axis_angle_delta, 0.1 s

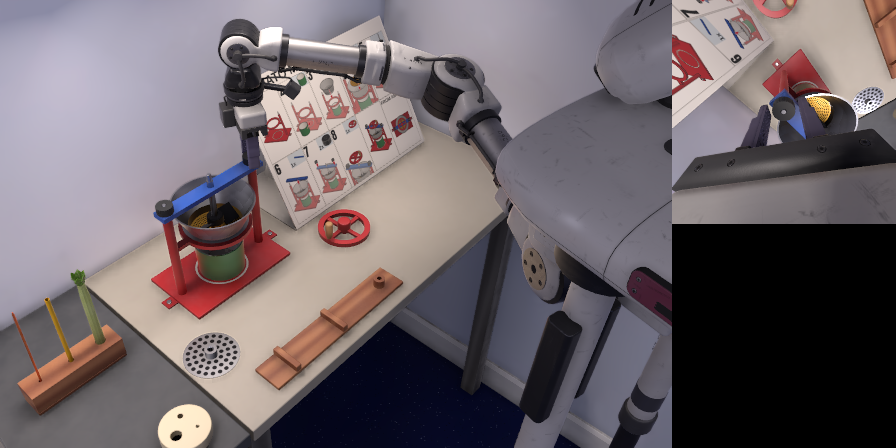R 803 210 1044, 0 0 -100, -97 25 0, 39. Base. Camera -165 674 1802, 62 -42 -66, -56 -83 0

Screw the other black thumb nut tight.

position: 0.0 0.0 0.0; rotation: -0.02 0.01 1.00 27.0
base: 0.0 0.0 0.0
